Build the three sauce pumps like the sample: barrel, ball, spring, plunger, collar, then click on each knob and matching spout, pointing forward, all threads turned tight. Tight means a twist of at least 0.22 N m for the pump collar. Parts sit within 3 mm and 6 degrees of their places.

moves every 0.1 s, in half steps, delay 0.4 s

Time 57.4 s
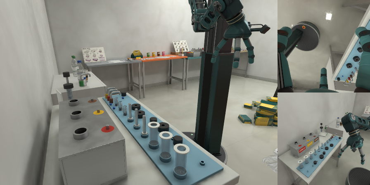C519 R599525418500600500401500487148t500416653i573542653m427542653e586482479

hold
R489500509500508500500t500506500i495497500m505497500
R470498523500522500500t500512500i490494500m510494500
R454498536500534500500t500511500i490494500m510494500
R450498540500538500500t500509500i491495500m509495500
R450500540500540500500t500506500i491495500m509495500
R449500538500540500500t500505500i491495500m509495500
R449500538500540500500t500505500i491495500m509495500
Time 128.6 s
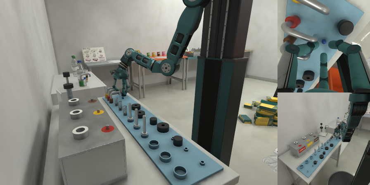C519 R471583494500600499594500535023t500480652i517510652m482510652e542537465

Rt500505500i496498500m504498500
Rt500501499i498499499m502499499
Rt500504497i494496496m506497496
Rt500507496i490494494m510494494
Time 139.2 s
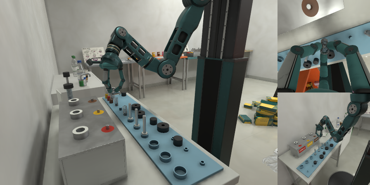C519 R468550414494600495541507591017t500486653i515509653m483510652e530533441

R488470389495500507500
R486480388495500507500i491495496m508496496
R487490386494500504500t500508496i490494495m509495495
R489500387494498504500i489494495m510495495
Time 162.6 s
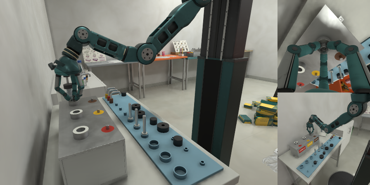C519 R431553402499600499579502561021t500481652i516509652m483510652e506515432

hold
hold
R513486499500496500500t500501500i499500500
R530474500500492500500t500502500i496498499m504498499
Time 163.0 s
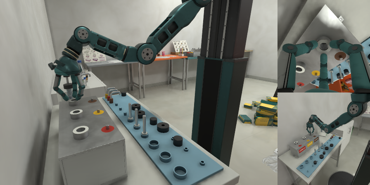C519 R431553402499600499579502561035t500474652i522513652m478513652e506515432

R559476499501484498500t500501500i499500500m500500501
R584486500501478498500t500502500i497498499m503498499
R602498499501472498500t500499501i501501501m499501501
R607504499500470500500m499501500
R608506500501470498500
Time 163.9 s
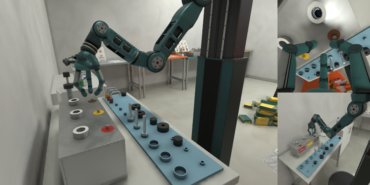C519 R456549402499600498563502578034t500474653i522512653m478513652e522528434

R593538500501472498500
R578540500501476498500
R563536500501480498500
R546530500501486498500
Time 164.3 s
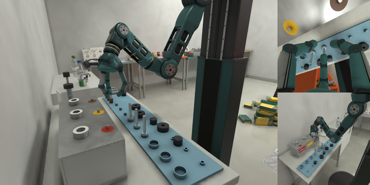C519 R478552402499600499545501589035t500474653i522513653m478513652e537536437

R533522499501488498500
hold
R504504500
hold
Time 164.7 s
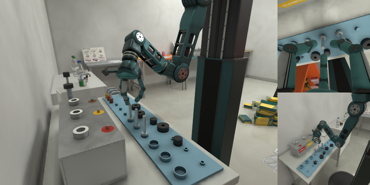C519 R493560402499600500531500595035t500474653i522513653m478513652e549540441

hold
R501518503t500504500i497498500m502499500
R501536503t500506500i495497500m504498500
R501544503t500506499i495497499
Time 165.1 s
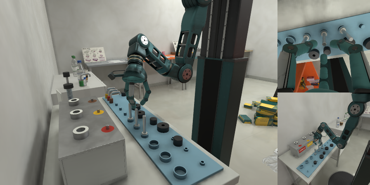C519 R496562402499600500527500596035t500474653i522513653m478513652e551540442

R500536500t500506499i495497499m504498500
R500522500t500505500i495497500m504498500
Rt500504500m504498500
Rt500504500i496498500m504498500
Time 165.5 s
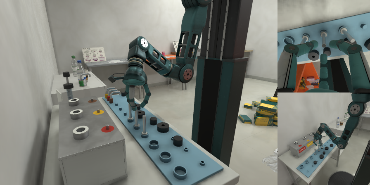C519 R496567402500600500527500596027t500479653i519511653m480512652e554541443

Rt500505500i495497500m504498500
Ri495497500m504497500
Rt500505500i495497500m504497500
Rt500501500i498499499m501499500
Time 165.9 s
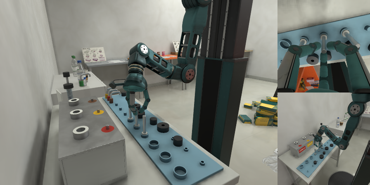C519 R496571402500600500527500596016t500485652i514508653m484509652e555541444

Rt500508496i488493493m511494494
Rt500516490i479488485m520488486
Rt500521487i473485479m526485480
R500498500
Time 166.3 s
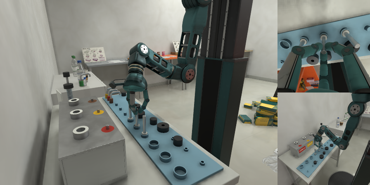C519 R496570402500600500527500596009t500488653i510506654m487507653e555541444

R500484500t500516490i477487483m522487484
R499464497t500513493i482489488m518490489
R493440486497500501500
R484426472497500503500
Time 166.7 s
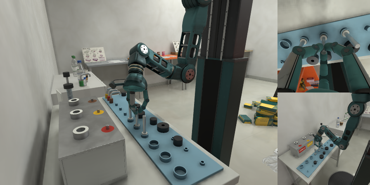C519 R496571402500600500527500596005t500490652i509505652m489507652e555541444

R472416454496500505500t500514491i480489486m519489487
R464416440493500506500t500516490i478487484m521488485
R458424430493500506500t500518489i476486482m524486483
R454432422493498506500t500519489i475485481m525486482
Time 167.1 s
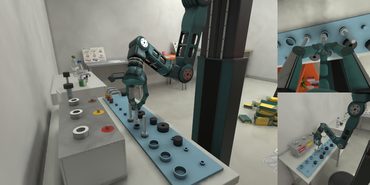C519 R494560400499600499527502596006t500490652i509505652m489507652e549540441

R450438418493498506500
R448442416493500506500
R447448413493500506500
R446454410492500508500
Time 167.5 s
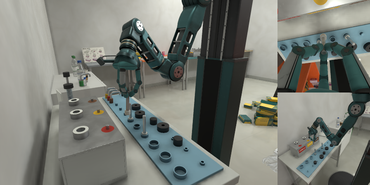C519 R486544386494600495526507596005t500490651i509505652m489506652e535534430

R444470410492500508500
R446484410492500508500
R451498419493500506500
R459506433495500507500
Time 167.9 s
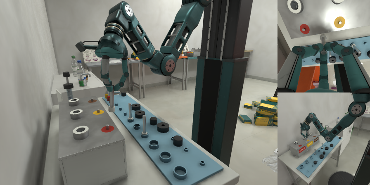C519 R475533368491599490526512596005t500490651i509505652m489506652e524524418

R469510450495500507500
R478510465
R488506482
hold
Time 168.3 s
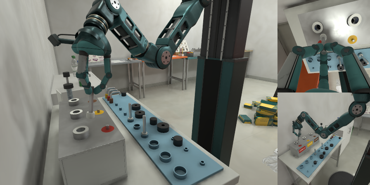C519 R465532351487598487525516595005t500490651i509505652m489506652e519516410

hold
hold
hold
R502508501501500503500
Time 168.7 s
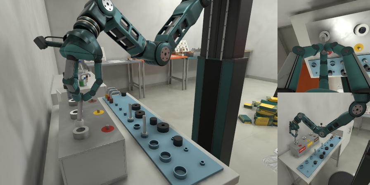C519 R462533346485598486525518595005t500490651i509505652m489506652e518514408

R502516501503502503500
R502518501
R502512501502500501500
R505506504
R507502505503500499500
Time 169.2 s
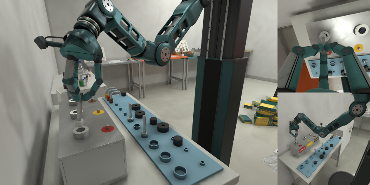C519 R462534346484598486525518595005t500490651i509505652m489506652e519515408

R498500499508500490500
R488500488515500485500
R482502482519500480500
R482504482519500480500
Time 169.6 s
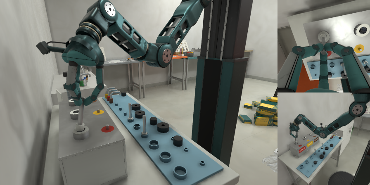C519 R463537346483598487525517595005t500490651i509505652m489506652e520516408

R488504486514500486500
R494510493507500494500
R498524499
R499540502501500498500
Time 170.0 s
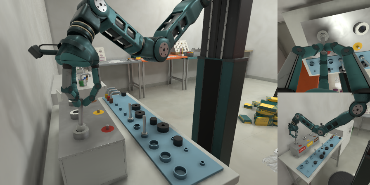C519 R460537344495600498526503596005t500490651i509505652m489507652e513504402

R500552500
R500550500
R502538501
hold
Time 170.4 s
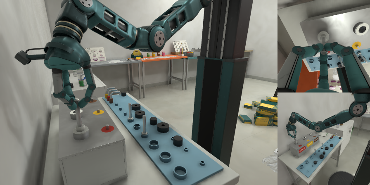C519 R459539343499600503526498596005t500490651i509505652m489506652e512501400

R502508501
R502498501
R500496500
hold
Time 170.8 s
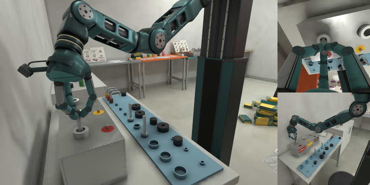C519 R459544343499600503527498596005t500490651i509505652m489506652e512502401

hold
hold
hold
hold
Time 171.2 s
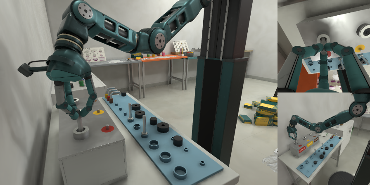C519 R459544343500600503526497596005t500490651i509505652m489506652e512502401

Rt500514492i480489486m519489487
Rt500505497i493496496m507496496
Rt500499500i501500500m499500500
Rt500499500
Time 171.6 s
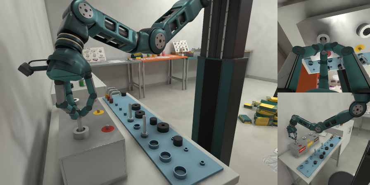C519 R459544343500600503526497596005t500490651i509505652m489506652e512502401

Rt500499500i501501500m499501500
Rt500498500i501501500m499501500
Rt500494500i506503500m495503500
Rt500488500i511506499m490506500
Rm492504500
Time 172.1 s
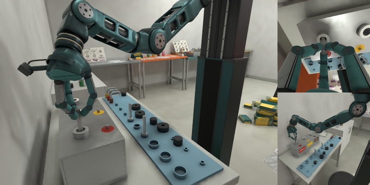C519 R459543343500600503526497596010t500488652i511506653m487508652e512502401

Ri506503500m496502500
hold
hold
hold
hold
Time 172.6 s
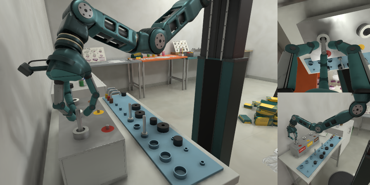C519 R459544343500600503526497596031t500476652i520512652m479512652e512502401

R503476503t500499500i501501500m499500500
R508452508500502500500
R520446519500504500500
R536460534500504500500
R553484550500506500500
R563504561498508499500
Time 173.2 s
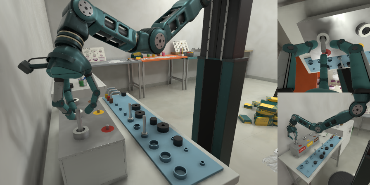C519 R460539344500600503527497596034t500475652i522513652m478513652e512502401

R573520569498508499500
R574526572500506500500
R574532572501506498500
R574536572501508498500
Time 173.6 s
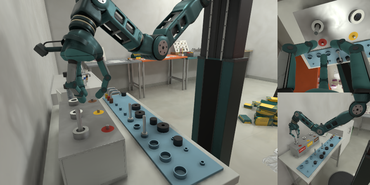C519 R470534353499600502531499595035t500475652i522513652m478513652e517512406

R571546569501508498500
R566554564501508498500
R560564560501508498500
R554566553501506498500
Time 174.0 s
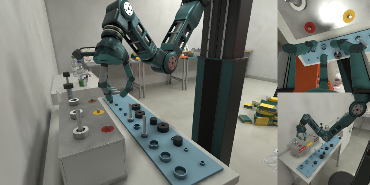C519 R485540368499600501536500593035t500475652i522513652m478513652e529526416

R544562544500506500500
R536552534
R524540525500504500500
R516528518
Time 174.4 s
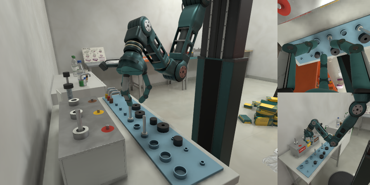C519 R497552380500600501540500591035t500475652i522513652m478513652e543536429

R509516510
hold
hold
hold
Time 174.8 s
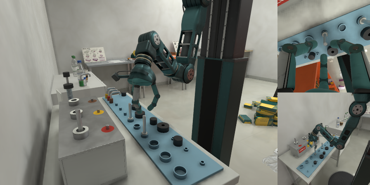C519 R503561386500600500543500590035t500475652i522513652m478513652e553540437

R501520498t500504500i496498500m504498500
R501538498
R502544501i496498500m504498500
R500534500t500504500i496498500m504498500
R500522500i496498500m504498500
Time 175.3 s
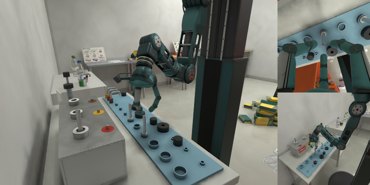C519 R504563386500600500543500590033t500475652i522513652m478513652e554540438

Rt500504500i496498500m504498500
Rt500504500i496498500m504498500
Rt500504501i496497500m504498500
Rt500504501i496497500m504498500
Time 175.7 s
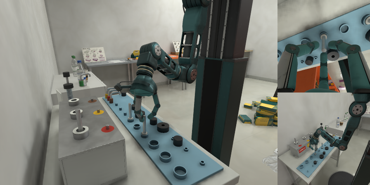C519 R504571386500600501543500590022t500481652i517510652m483510652e557541441

Rt500504500i495497500m504497500
Rt500506500i495497500m504497500
Rt500502499i499499499m501499499
Rt500508495i489494493m511494493
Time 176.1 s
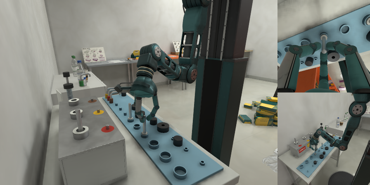C519 R504571386500600500543500590012t500485653i512507653m488507653e557541441

Rt500516491i480488486m520488486
R500496500t500521487i474485480m526485480
R500482500t500520488m525486481
R498464499
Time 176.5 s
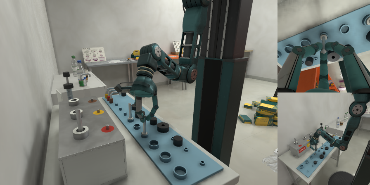C519 R504571386500600500543500590008t500488652i510506653m489506652e557541441

R488444497497500501500
R476430494496500505500
R458422491495500507500
R446420490497500507500
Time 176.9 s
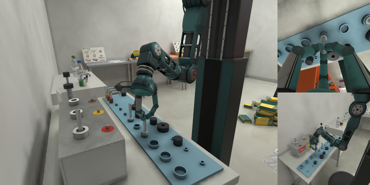C519 R504567386499600500543500590005t500489652i509505652m490506652e556541440

R434424488497500507500
R424428484496500509500
R418436483496500509500
R416442484496498509500
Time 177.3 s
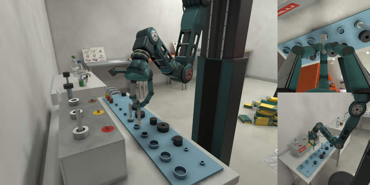C519 R496552384495600497543504590005t500489652i509505652m490506652e546538433

R414448484494498508500
R410456482494500508500
R410470482494500508500
R409482484496500509500
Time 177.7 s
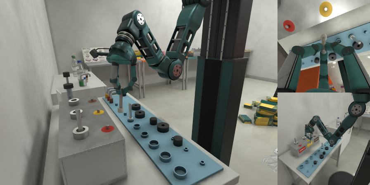C519 R480539381490599495542509590005t500489652i509505652m490506652e531531425

R422496485496500509500
R434504488497500507500
R452510491498500506500
R466508494498500506500
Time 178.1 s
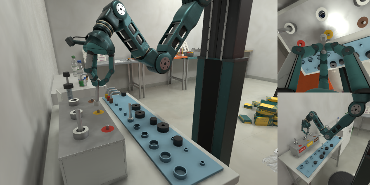C519 R461532377484598491541514590005t500489652i509505652m490506652e519523422

R482504497
hold
hold
hold
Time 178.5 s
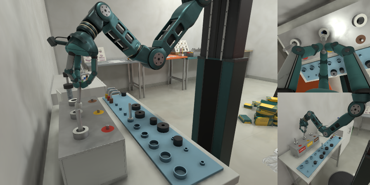C519 R450533375481598490540517590005t500489652i509505652m490506651e515519422

R502508501499500502500
R502516501
R500518500499500502500
R500514500
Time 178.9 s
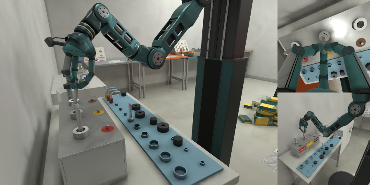C519 R449533375480597489540518590005t500489652i509505652m490506651e515519422

R506508502
R507502503501500498500
R498500499506500492500
R486498492512500481500
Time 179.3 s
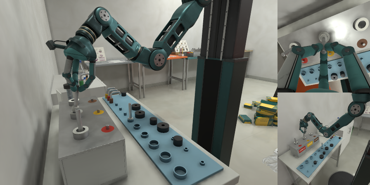C519 R449536375479597489540519590005t500489652i509505652m490506651e517521423

R479500487514500476500
R478502486514500476500
R485506489511500483500
R493510495
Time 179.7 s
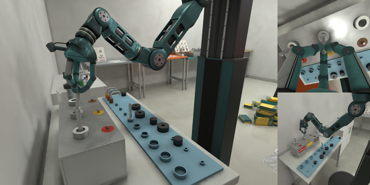C519 R449537375485599493541513590005t500489652i509505652m490506652e514518421

R498524499501500498500
R500540500
R500554500m524487483
R500554500
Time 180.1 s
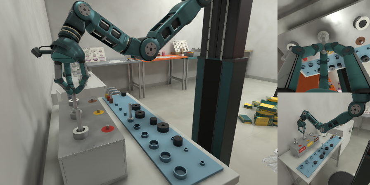C519 R446537373497600501542501591005t500489652i509505652m490506651e507509417

R500540500
R502522501
R502508501
R502498501
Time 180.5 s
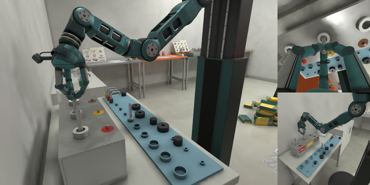C519 R445544373497600500542501591005t500489652i509505652m490506651e508511417

R500496500
hold
hold
hold
